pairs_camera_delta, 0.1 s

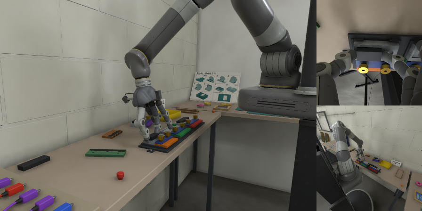R -25 101 807, 17 98 8, 48 -15 87, 50, tips 0 -38 176, 30 100 173, 0 35 178, -30 101 174. Base. Camera 1085, 1 -99 -17

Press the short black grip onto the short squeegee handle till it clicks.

position x=-1 y=+1 z=+1 rotation rx=+0.0 ry=-0.1 rz=+0.0 grip=-15 thumb thumb_x=+0 thumb_y=+5 thumb_z=-1 index index_x=+0 index_y=+0 index_z=+0 middle middle_x=+0 middle_y=-8 middle_z=-1 ring ring_x=+0 ring_y=+0 ring_z=+0 | base forward=+0 left=+0 turn_left=+0.0
